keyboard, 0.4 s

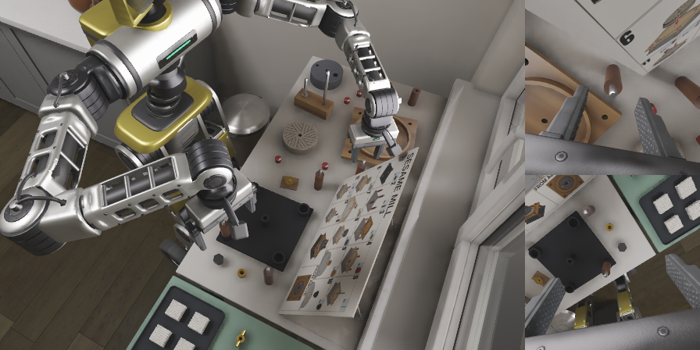R -95 717 341, 0 100 0, -76 0 -65, 110. L 246 917 632, 0 100 0, -99 0 -17, 52. Base. Camera 1033, -3 85 53, 100 3 0

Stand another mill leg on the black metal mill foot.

L> a2 f36 w1
